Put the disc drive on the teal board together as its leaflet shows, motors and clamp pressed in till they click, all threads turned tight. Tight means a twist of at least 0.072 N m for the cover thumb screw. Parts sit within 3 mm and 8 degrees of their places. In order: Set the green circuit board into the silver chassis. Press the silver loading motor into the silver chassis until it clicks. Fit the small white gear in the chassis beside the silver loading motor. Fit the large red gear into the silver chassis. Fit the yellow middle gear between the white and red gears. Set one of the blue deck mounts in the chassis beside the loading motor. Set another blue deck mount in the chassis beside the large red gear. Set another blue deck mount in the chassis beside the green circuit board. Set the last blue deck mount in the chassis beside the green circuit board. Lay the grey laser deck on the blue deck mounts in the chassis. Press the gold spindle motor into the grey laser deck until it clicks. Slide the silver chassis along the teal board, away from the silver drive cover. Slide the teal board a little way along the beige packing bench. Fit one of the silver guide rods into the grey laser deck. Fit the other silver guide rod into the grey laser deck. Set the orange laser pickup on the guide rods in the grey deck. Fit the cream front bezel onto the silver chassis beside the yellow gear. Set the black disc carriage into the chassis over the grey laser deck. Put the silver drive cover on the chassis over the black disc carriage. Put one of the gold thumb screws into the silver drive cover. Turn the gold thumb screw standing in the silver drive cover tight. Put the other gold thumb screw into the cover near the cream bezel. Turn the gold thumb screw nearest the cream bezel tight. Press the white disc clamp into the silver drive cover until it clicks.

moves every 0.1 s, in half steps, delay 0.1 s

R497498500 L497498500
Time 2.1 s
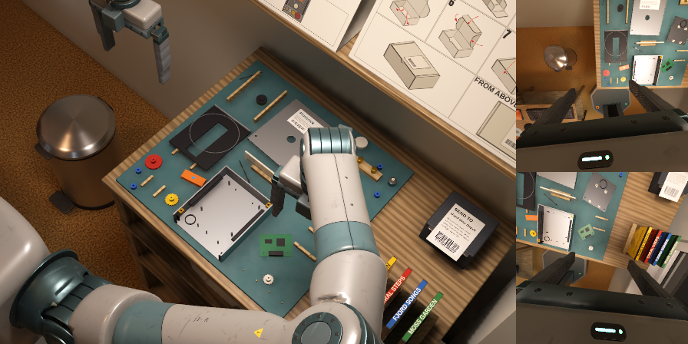C559 R530767377500600500582500443128e524676295 L447749459500600500582500443128e369696489

R482498510
R457498526
R437496540
R427498546
R440498538
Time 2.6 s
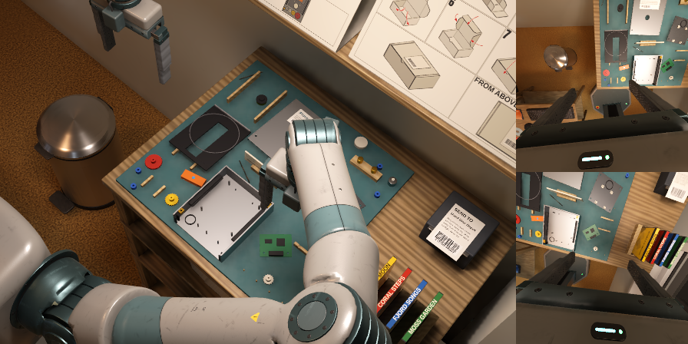C559 R522766383501600499582499443128e522670303 L447749459500600500582500443128e369696489

hold
R487498506
hold
hold
hold
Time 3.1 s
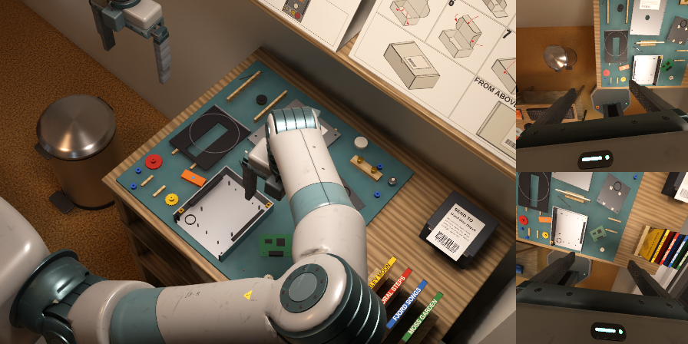C559 R518767386500600500582500443128e521668306 L447749459500600500582500443128e369696489

hold
R496496501
R494494500
hold
hold
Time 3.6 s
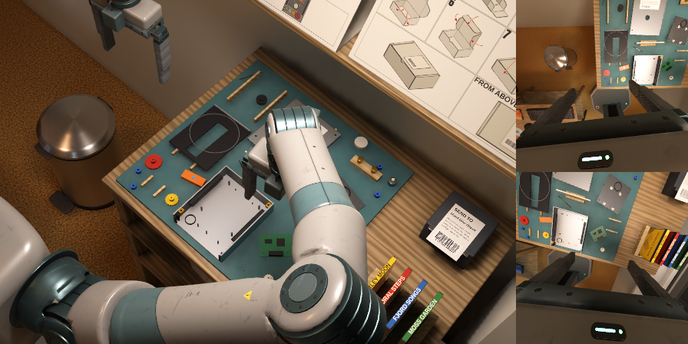C559 R517766386500600500582500443128e521668306 L447749459500600500582500443128e369696489

hold
B500499499
B504492494
B510478484
B517464474
B520455468
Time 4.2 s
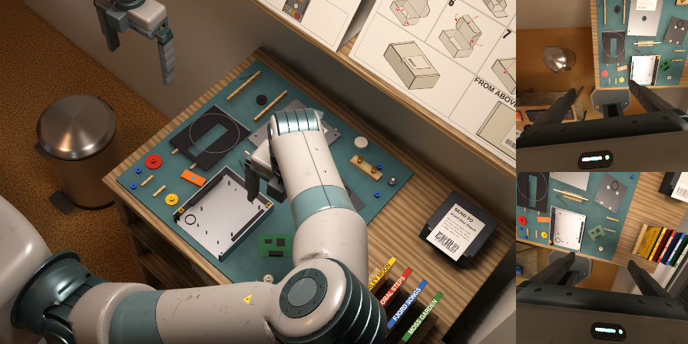C559 R523765381501600499580499440128e528668299 L455749457501600500580499440128e384696488

B521454468
B518460472
B512473480
B505489491
hold
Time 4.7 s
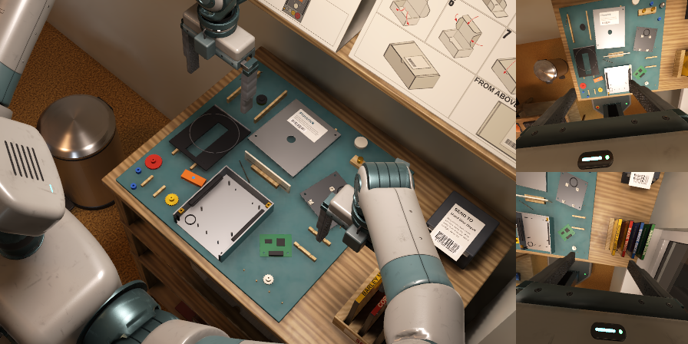C559 R550767361499600500574501433128e542668283 L490749443499600500574501433128e415695484

hold
hold
hold
hold
hold
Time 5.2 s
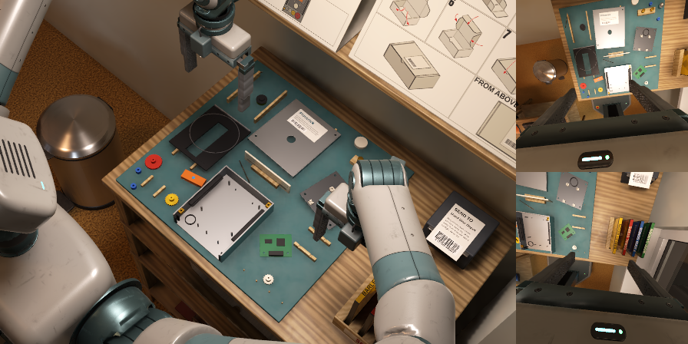C559 R548766363500600500574500433128e542668283 L488749444500600500574500433128e414696484

hold
hold
hold
hold
hold
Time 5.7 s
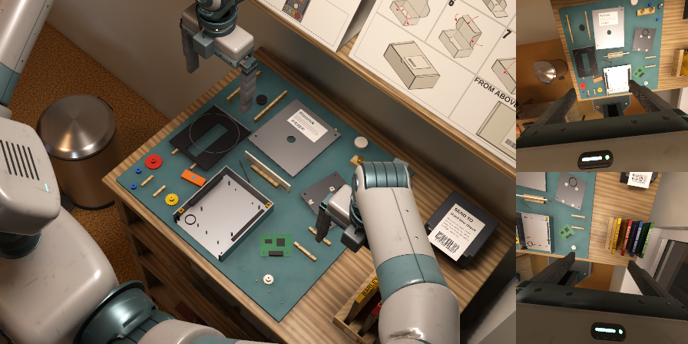C559 R548766363500600500574500433128e542668283 L488749444500600500574500433128e414696484

R497502500 L497502500
R497514500e502516506 L496516501e501520502
R496532501e502534506 L496534501e501538502
R497550500e502550506 L497552500e501554502
R497560500e505556506 L497560500e503560503
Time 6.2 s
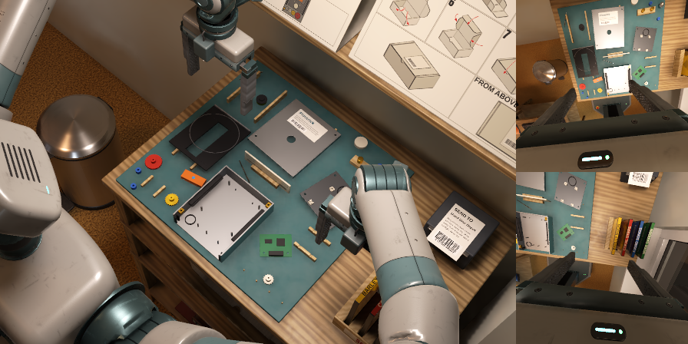C559 R548770362500600500574500433128e542673283 L488753444500600500574500433128e414700484

R497558500e505554506 L497558500e503558503
R497552500e504552505 L497552500e501556502
R497542500e500550503 L496542498e502550499
R497528500e497540500 L496528498e500538497
hold
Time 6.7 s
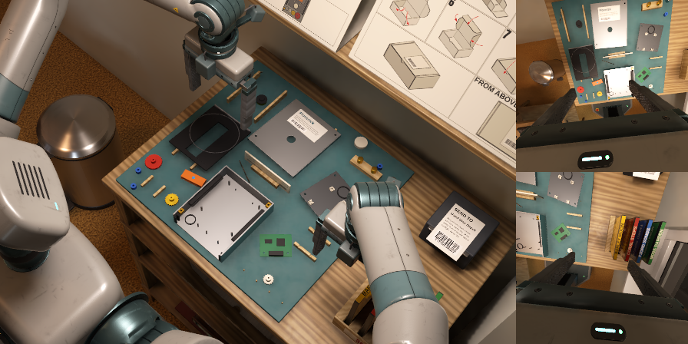C559 R548782362500600500574500433128e542684283 L488765444500600500574500433128e414712484

R497500500
L497498500
hold
hold
R483518514500488500460 L471510509
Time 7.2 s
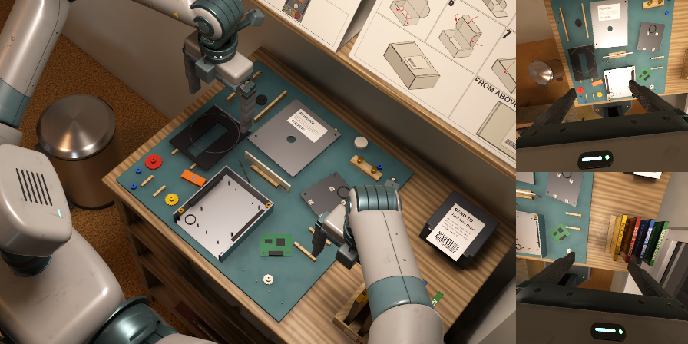C559 R548783362500600500574500433128e542685283 L488766444500600500574500433128e414712484

R466540531500474500460 L442520518
R448564550500460500460e544526573 L409530532
R437576562500452500460e554536591 L392538539
R432584565500448500468e566558599 L382542540
R431588567502446499500e567570606 L380542538
